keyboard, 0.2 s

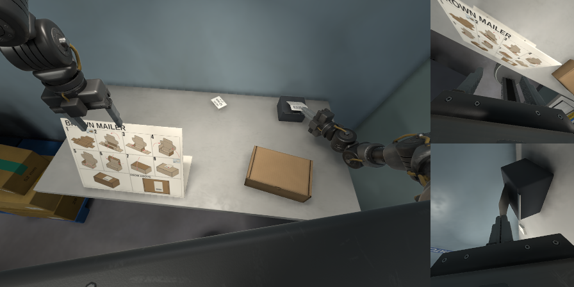R 402 636 585, -40 17 90, -2 98 -20, 0. L -298 387 309, 0 100 0, 99 0 15, 80. Base. Head -9 57. Camera 759, 0 84 54, 100 0 0

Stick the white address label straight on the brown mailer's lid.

R> d3 r37 s7 x1
